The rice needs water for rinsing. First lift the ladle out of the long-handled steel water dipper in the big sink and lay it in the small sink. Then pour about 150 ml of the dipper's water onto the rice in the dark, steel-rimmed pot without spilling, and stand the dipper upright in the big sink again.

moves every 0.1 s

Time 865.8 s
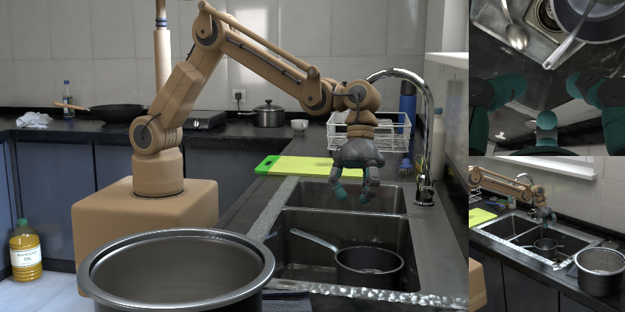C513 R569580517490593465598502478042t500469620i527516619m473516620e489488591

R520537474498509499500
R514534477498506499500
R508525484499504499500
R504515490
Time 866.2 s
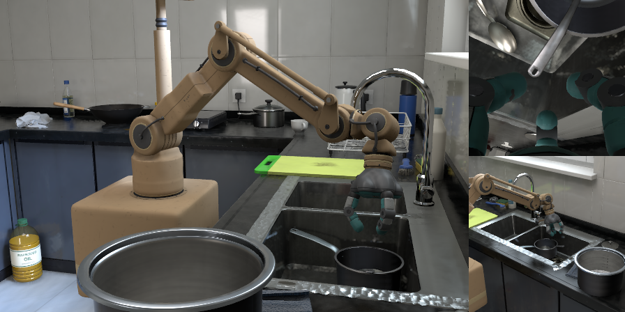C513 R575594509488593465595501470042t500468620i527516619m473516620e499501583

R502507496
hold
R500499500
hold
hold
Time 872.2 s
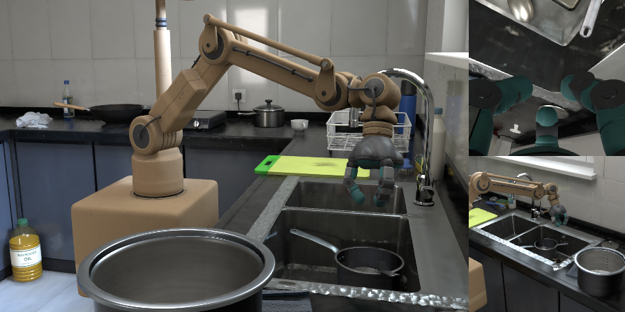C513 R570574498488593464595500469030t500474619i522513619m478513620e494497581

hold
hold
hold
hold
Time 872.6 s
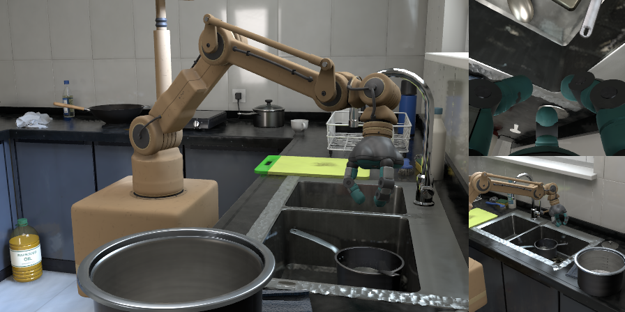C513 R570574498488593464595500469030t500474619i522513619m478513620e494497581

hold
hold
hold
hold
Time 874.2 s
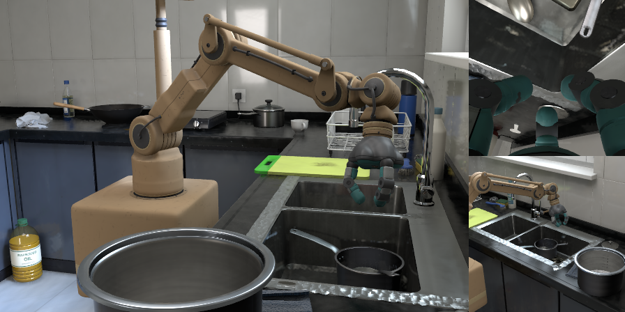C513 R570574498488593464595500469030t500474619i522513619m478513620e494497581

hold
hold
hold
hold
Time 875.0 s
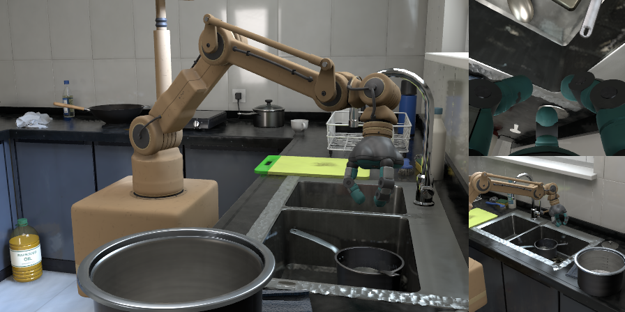C513 R570574498488593464595500469030t500474619i522513619m478513620e494497581

hold
hold
hold
hold
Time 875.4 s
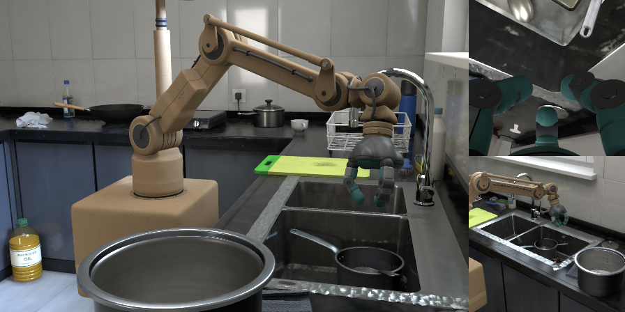C513 R570574498488593464595500469030t500474619i522513619m478513620e494497581

hold
hold
hold
hold
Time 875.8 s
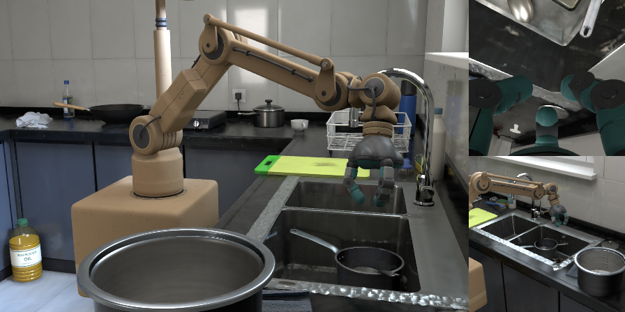C513 R570574498488593464595500469030t500474619i522513619m478513620e494497581

hold
hold
hold
hold
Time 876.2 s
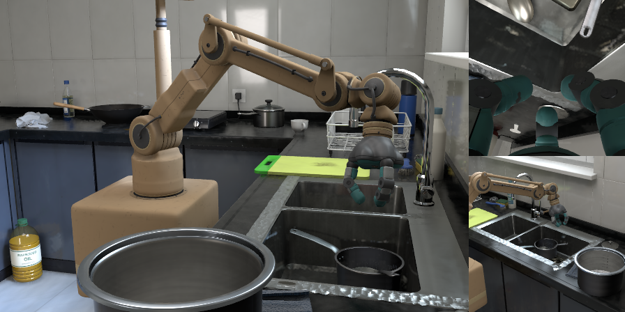C513 R570574498488593464595500469030t500474619i522513619m478513620e494497581

hold
hold
hold
hold
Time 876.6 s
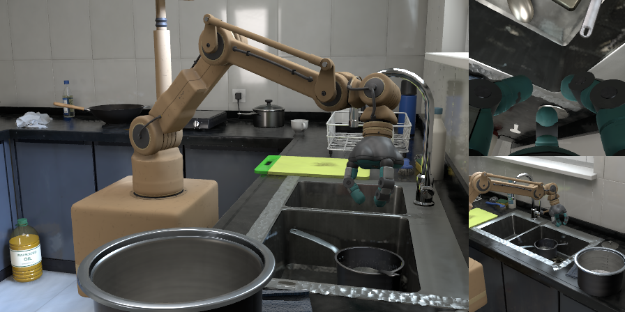C513 R570574498488593464595500469030t500474619i522513619m478513620e494497581

hold
hold
hold
hold
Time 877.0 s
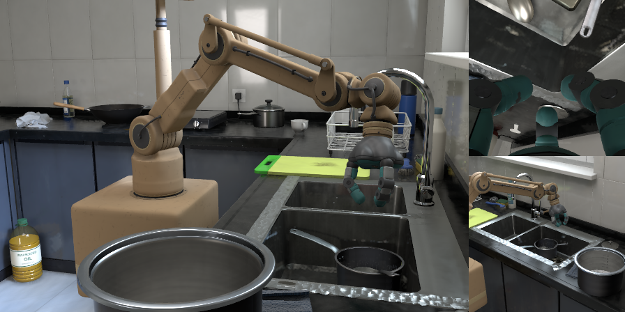C513 R570574498488593464595500469030t500474619i522513619m478513620e494497581

hold
hold
hold
hold
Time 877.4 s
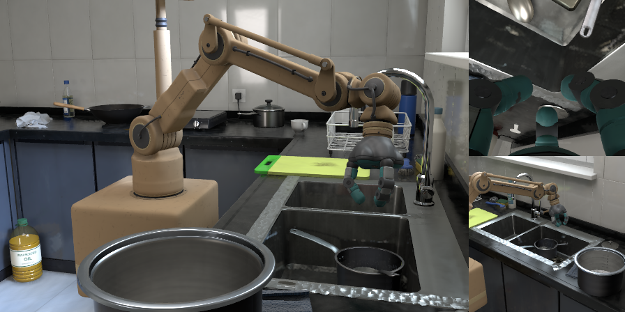C513 R570574498488593464595500469030t500474619i522513619m478513620e494497581

hold
hold
hold
hold
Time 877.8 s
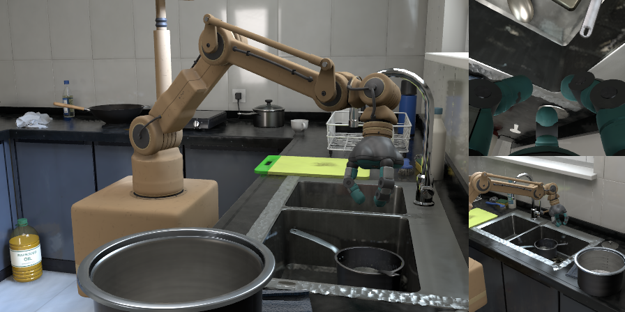C513 R570574498488593464595500469030t500474619i522513619m478513620e494497581

hold
hold
hold
hold
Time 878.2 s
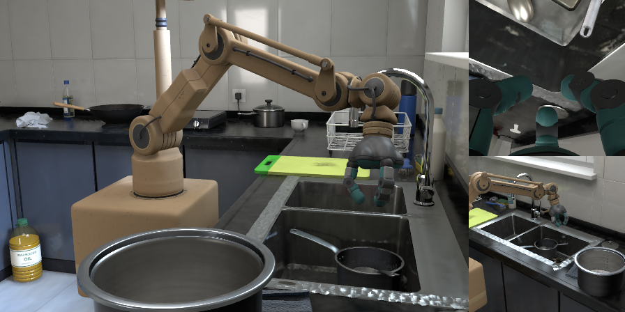C513 R570574498488593464595500469030t500474619i522513619m478513620e494497581

hold
hold
hold
hold
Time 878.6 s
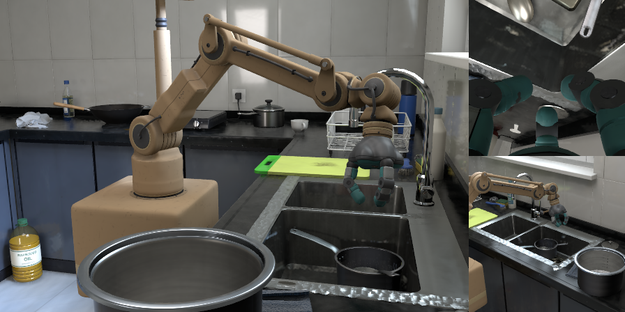C513 R570574498488593464595500469030t500474619i522513619m478513620e494497581

hold
hold
hold
hold
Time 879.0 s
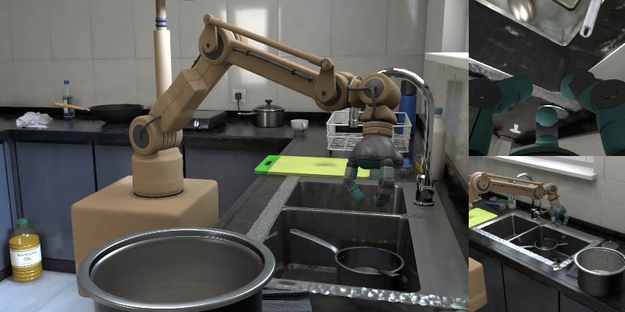C513 R570574498488593464595500469030t500474619i522513619m478513620e494497581

hold
hold
hold
hold
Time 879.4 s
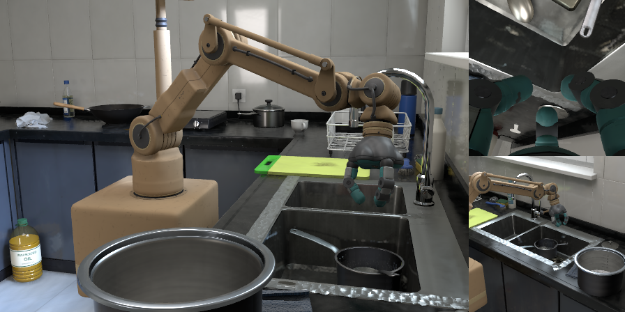C513 R570574498488593464595500469030t500474619i522513619m478513620e494497581

hold
hold
hold
R501504501499499499500t500497500i502501500m497502500
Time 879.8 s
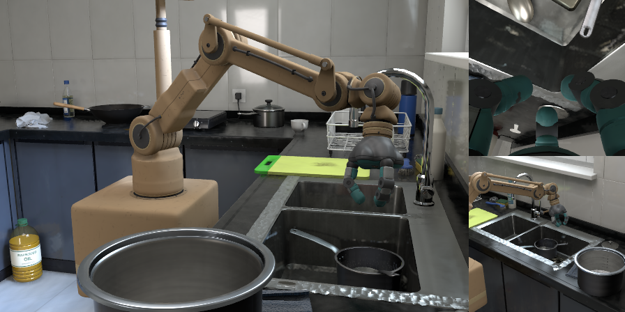C513 R570574498488593464595500469030t500474619i522513619m478513620e494497581

R503509503497498498500t500494500i505503500m495503500
R505518507494496498500
R508526510491494497500
R510534512489493496500
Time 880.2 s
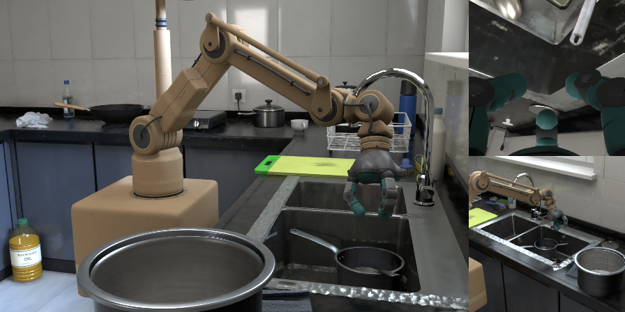C513 R573583501495589454597493476041t500469619i527515619m474515620e494496583

R512540514487492495500
R513542515486492494500
R512541514487492494500
R509537506490494496500
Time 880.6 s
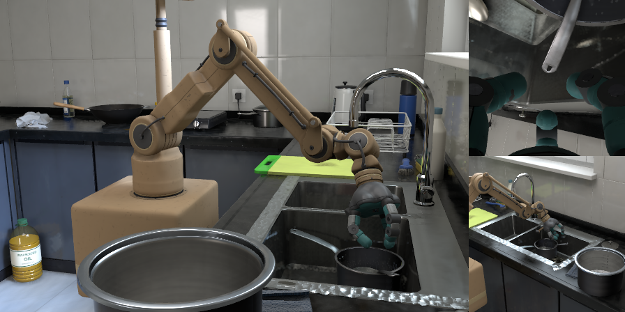C513 R578601507509577437598482491042t500468619i527516619m473515620e500500585

R507531497494496498500
R505523491
R502516489
R500512490
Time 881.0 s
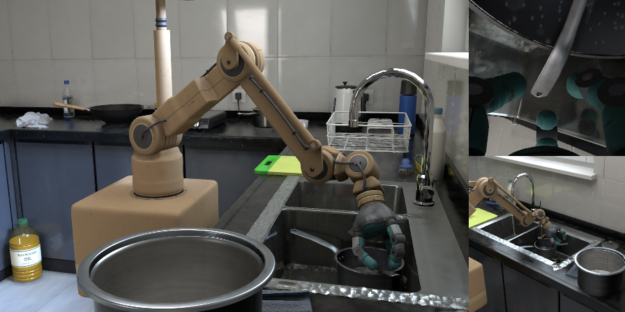C513 R580611503511575435598480494042t500468619i527516619m473515620e505507582

R499509491501501501500
R498505495503501502500
R496502498504501502500
R495500500504501502500
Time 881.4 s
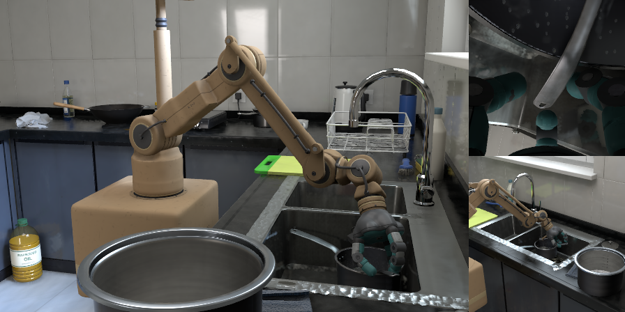C513 R579613501508578438598483491042t500468619i527516619m473515620e505510580

R495500499504501502500
R495500499504501502500
R496500500504502502500
R496500500504502503500
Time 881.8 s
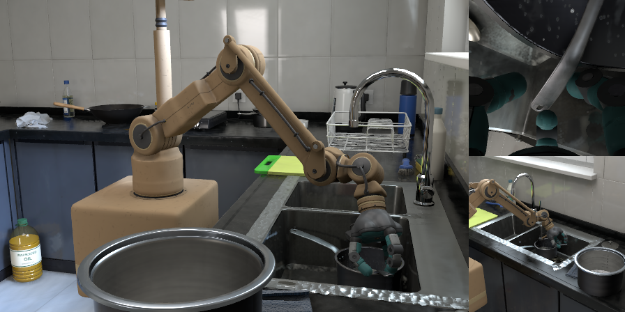C513 R577613501504582443598487488042t500468619i527516620m473516620e505509579

R495501500504501503500
R495501500504501502500
R495500499504501502500
R495500499504501503500
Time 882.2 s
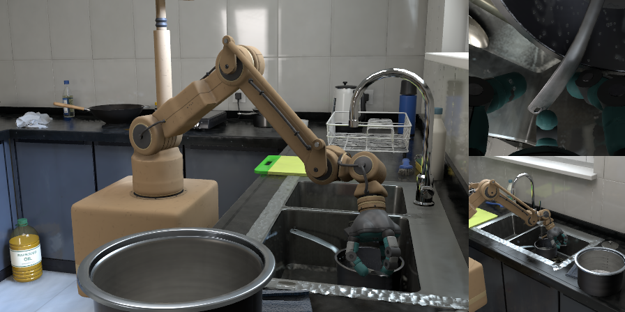C513 R575614501500585448599492486042t500468619i527516620m473515619e504510578

R495501499504502503500
R495501499504502502500
R495501499504501502500
R495501500504501503500
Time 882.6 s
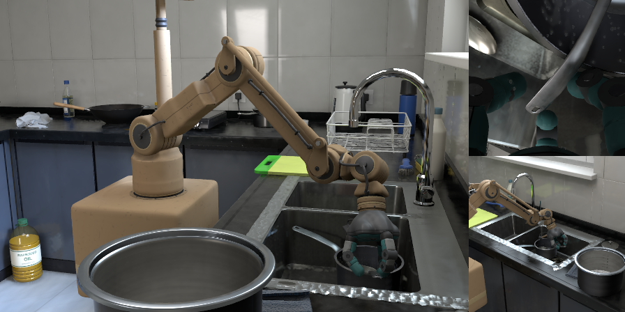C513 R573614501496588453599496484042t500468619i528516620m473516619e504510577

R496501500504501503500m499500500
R496501500503501502500
R496501499503501501500i499499500
hold
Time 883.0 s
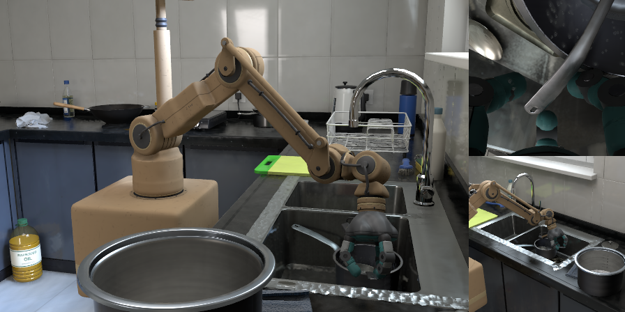C513 R572614500493590457598499482042t500468619i528516620m473516619e504511576

hold
hold
hold
Rm499500501
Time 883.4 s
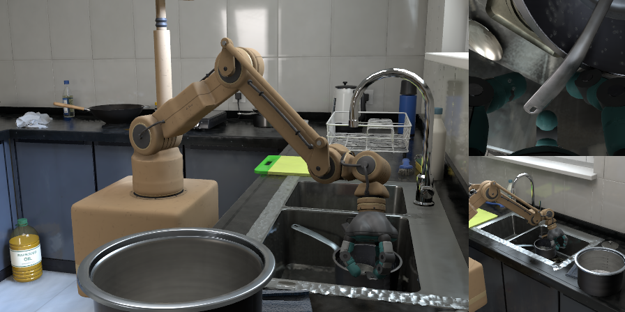C513 R572614500493590457598499482042t500468619i527516620m473516619e504511576

hold
hold
R500500499501500500500
R501500499502500500500
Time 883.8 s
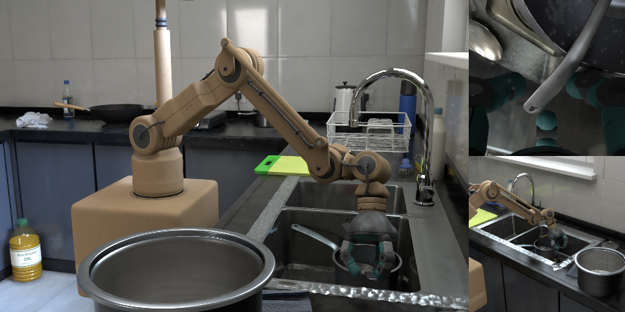C513 R572614500493590457598500482042t500468619i527515620m473516620e504511576

R502500498503500500500
R502499498504500499500
R502499498504500499500i501500500
R502499499503500499500
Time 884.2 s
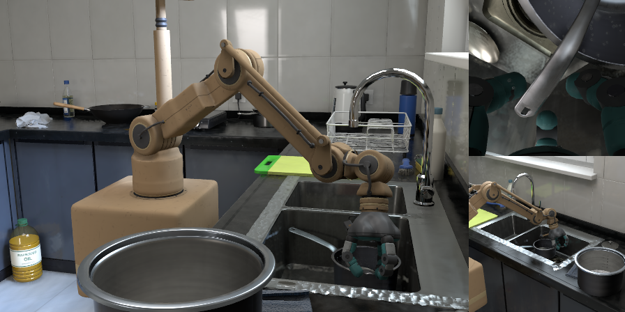C513 R573614500493592462598500482042t500468619i527515620m472516620e503512575

hold
hold
hold
hold
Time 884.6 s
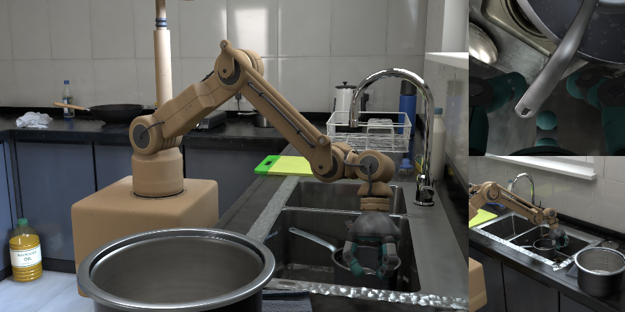C513 R573614500494593463598500482043t500468619i527516620m472516620e503512575

hold
hold
hold
hold
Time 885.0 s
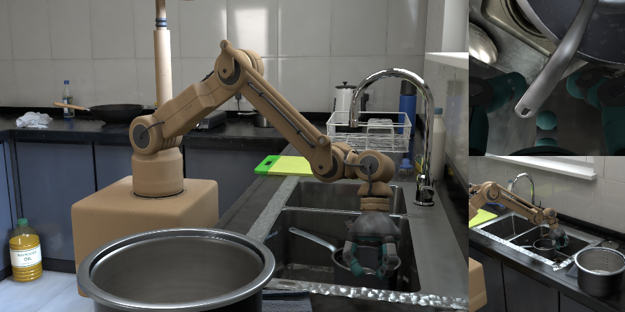C513 R573614500494593463598500482043t500468619i527516620m472516620e503512575

hold
hold
hold
hold
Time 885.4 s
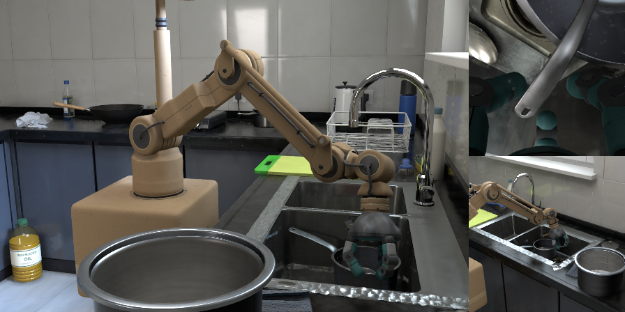C513 R573614500494593463598500482043t500468619i527516620m472516620e503512575

hold
hold
hold
hold
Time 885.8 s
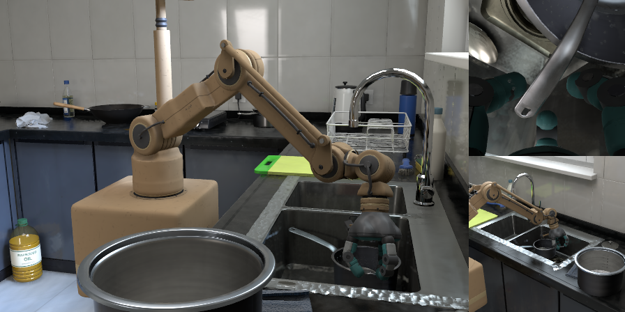C513 R573614500494593463598500482043t500468619i527516620m472516620e503512575

hold
hold
hold
hold
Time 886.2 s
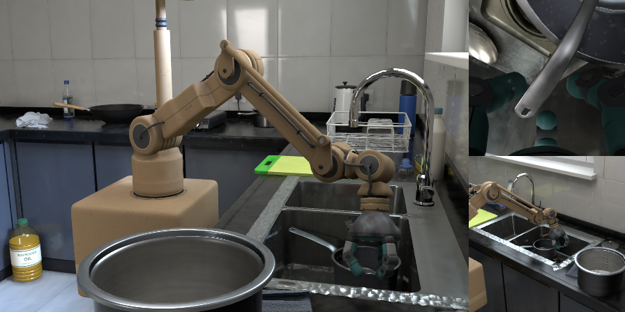C513 R573614500494593463598500482043t500468619i527516620m472516620e503512575

hold
hold
hold
R499500502500499501500
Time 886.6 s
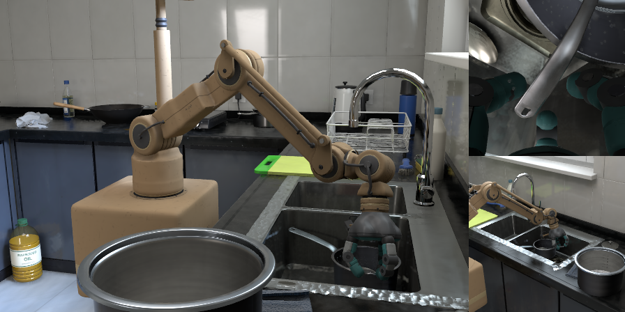C513 R573614500494593463598500482043t500468619i527516620m472516620e503512575

R498501503499497501500
R498501504499497500500
R498500504499497500500
R498499502499498500500
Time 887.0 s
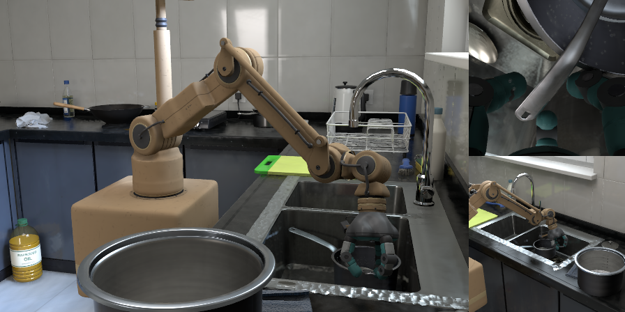C513 R572615501495592461599500487043t500468619i527516620m472516620e503511575

hold
hold
R500500500
Rt500501500i498499500m502499499
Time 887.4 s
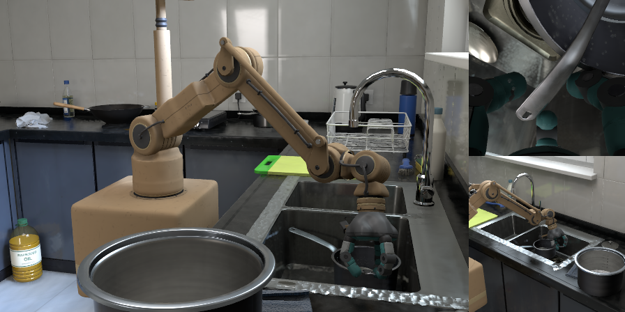C513 R572615501495592461599500487043t500468619i527516620m472516620e503511576

Rt500504500i496497500m505497499
Rm505497500
Rt500504500i496498500
Ri497498499m502499499
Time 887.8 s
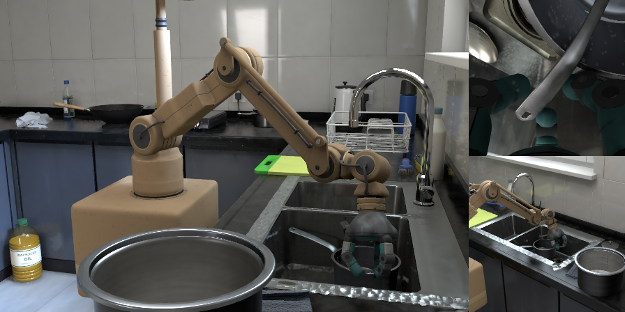C513 R572615501495592461599500487034t500472619i523514620m477514620e503511576

Rt500507496i490494494m509495494
Rt500502500i499499500m501499500
Rt500502499i497498498m504498498
Rt500505498i495497497m507496497
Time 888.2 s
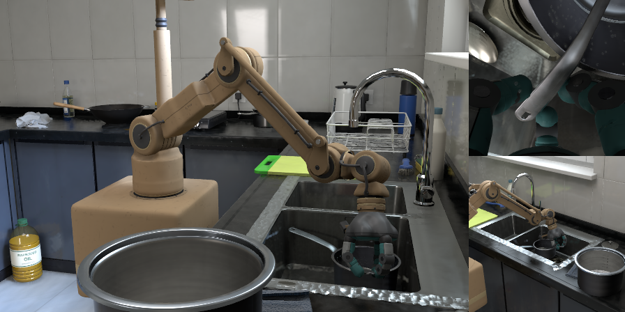C513 R572615501495592461599500487027t500474619i520511618m479512618e503511576

Rt500509495i491495493m511494493
Rt500508496i493496496m508495495
Rt500507496i495497497m506497496
Rt500506497i498498499m503498498
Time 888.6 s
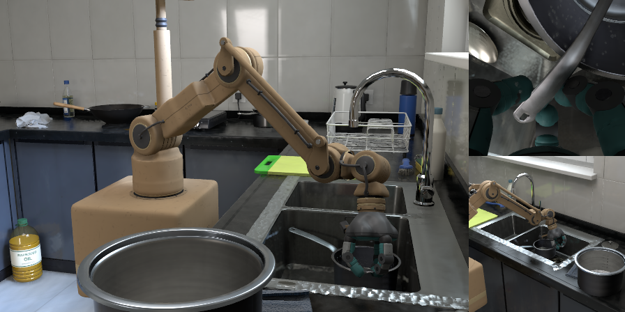C513 R572615501495592461599500487022t500474619i516509616m483510617e503511576

Ri498498499
Ri499498499m502498499
R500498500t500506497i499498499m501498499
R500496500i500498499m501498499
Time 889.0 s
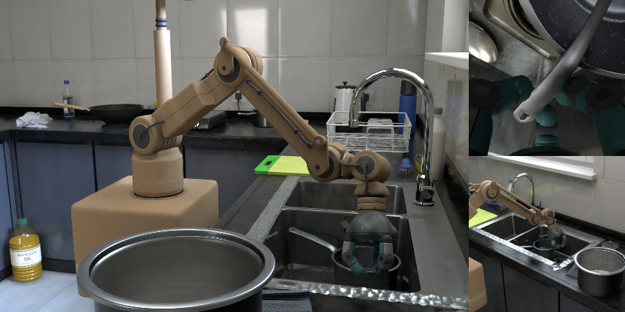C513 R572614501495592461599500487023t500474619i517510617m482510617e503511576

R499492500t500505498i500498500m501498499
R499487499i500498500m501498499
R499483499i500498500m500498500
R500482499i500497499m500498500
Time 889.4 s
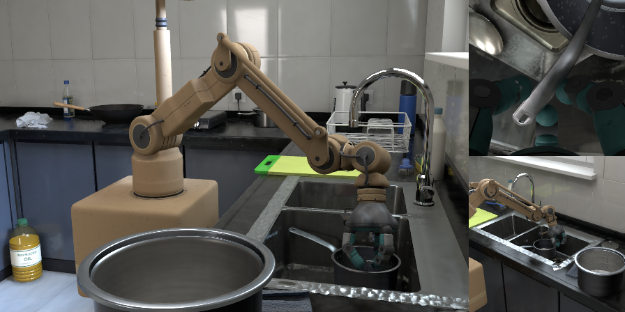C513 R572609501495592461599500487024t500474619i518510618m482510617e501508577

R500485499t500504498i500497499m499498500
R500489499i501498500m499499500
R499494500i499500500m499498500
Rt500500501m501500500
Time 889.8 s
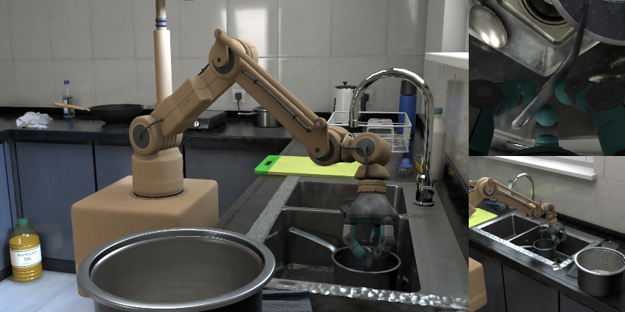C513 R572605501495592461599500487022t500477618i518510618m482510618e500506577

hold
Ri501500500
Rm500500501
Rt500505497i494497496m506497496
